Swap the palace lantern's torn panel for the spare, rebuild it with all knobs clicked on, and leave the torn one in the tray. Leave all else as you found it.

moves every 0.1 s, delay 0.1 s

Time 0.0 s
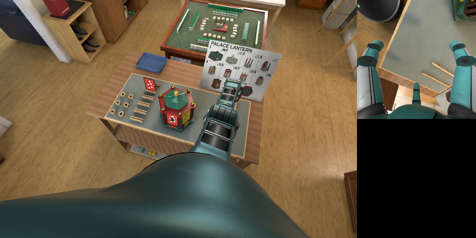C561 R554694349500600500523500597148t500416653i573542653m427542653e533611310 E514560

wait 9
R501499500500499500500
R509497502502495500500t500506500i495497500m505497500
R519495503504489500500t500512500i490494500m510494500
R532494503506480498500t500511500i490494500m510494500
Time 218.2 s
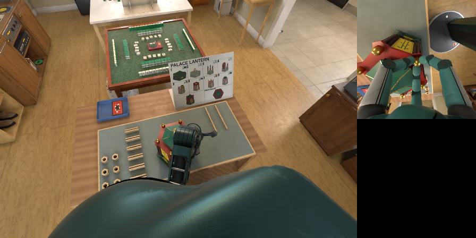C557 R513676324500600500458500409012t500487652i514508652m488507651e495649251 E463557

Rt500499500m499501500
R500499500t500498500i501501500m498501500
R500490500t500498500i502501500m498501500
R500478500501500500500
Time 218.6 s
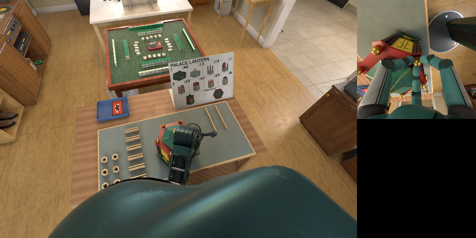C557 R513676324500600500458499409016t500485653i516509652m486508652e495649251 E463557

R501471501504503499500t500492500i506503500m494504500
R502467503507506498500t500487500i511506500m489506500
R503464505509508498500t500483500i514508500m485509501
R505464506511510498500t500482500i516509500m483510501
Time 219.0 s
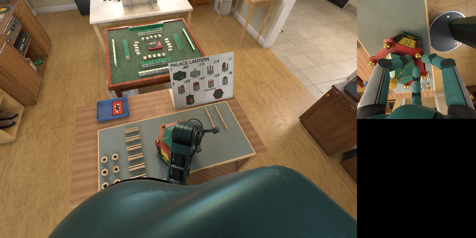C557 R514664325501600506454506411030t500477653i521512652m481511652e496649255 E463557

R507469503510508498500t500485500i513507500m486508500
R507477500506505499500
R505488499503503500500
R502496500
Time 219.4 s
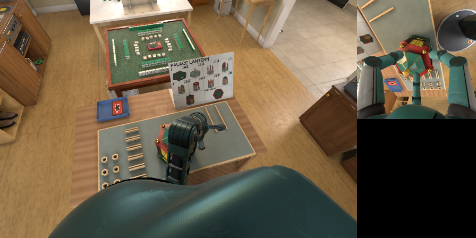C557 R516651327505598519445519419068t500458653i537521653m464521652e496648259 E463557

hold
hold
hold
hold
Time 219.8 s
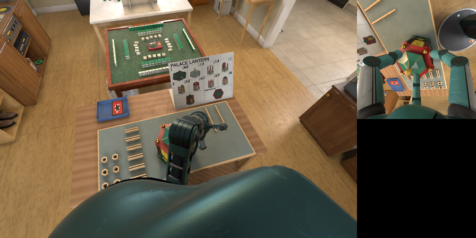C557 R517650327505598520444519419071t500456653i538522652m462522652e497648260 E463557

hold
hold
hold
hold
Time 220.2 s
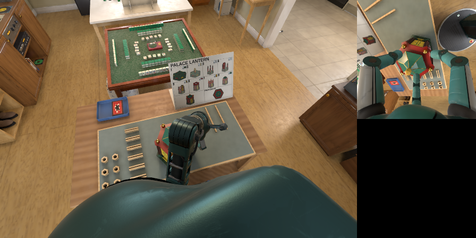C557 R517650327505598520444519419071t500456653i538522652m462522652e497648260 E463557

hold
hold
hold
hold
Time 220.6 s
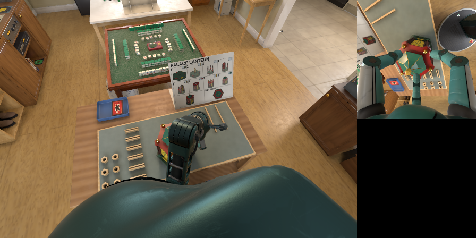C557 R517650327505598520444519419071t500456653i538522652m462522652e497648260 E463557

done
